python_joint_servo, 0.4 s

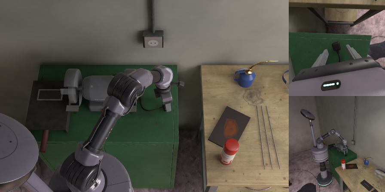R joints 48 53 87 -17 43 -146, 381 -415 90, 0 -9 -100, -100 -2 1, 70. Torso joints 289. Camera -443 -192 1763, 47 -7 -88, -22 -98 -4
arm.servo_j([0.840, 0.922, 1.521, -0.294, 0.743, -2.545])
arm.gripper.move(0.070)
torso.move(0.289)

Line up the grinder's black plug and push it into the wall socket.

arm.servo_j([0.842, 0.941, 1.520, -0.281, 0.715, -2.538])
